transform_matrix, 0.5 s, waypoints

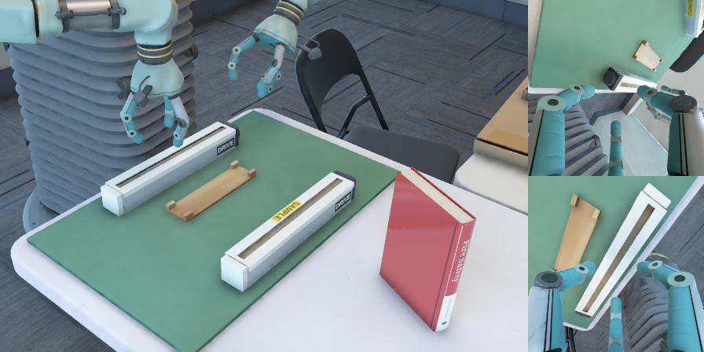R 442 -272 117, 0 0 -100, -99 11 0, 69, tips 0 -42 146, 37 21 146, -37 21 146. L 476 -17 126, -7 -68 -73, 82 -46 34, 70, tips 0 43 147, 37 -21 147, -37 -22 147. Camera 1152 -1029 727, -44 69 -57, 83 55 2
right matrix: -0.105 -0.994 0.003 0.442 -0.994 0.105 0.003 -0.272 -0.004 -0.003 -1.000 0.117; gripper: 0.069; thumb: 0.000 -0.042 0.146; index: 0.037 0.021 0.146; middle: -0.037 0.021 0.146
left matrix: 0.567 0.821 -0.071 0.476 0.575 -0.456 -0.679 -0.017 -0.590 0.344 -0.731 0.126; gripper: 0.070; thumb: 0.000 0.043 0.147; index: 0.037 -0.021 0.147; middle: -0.037 -0.022 0.147

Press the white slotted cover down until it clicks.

right matrix: -0.105 -0.994 0.001 0.438 -0.994 0.105 0.002 -0.315 -0.002 -0.001 -1.000 0.154; gripper: 0.066; thumb: 0.000 -0.041 0.146; index: 0.036 0.021 0.146; middle: -0.036 0.021 0.146
left matrix: 0.566 0.821 -0.071 0.476 0.576 -0.456 -0.679 -0.017 -0.590 0.343 -0.731 0.126; index: 0.038 -0.021 0.147
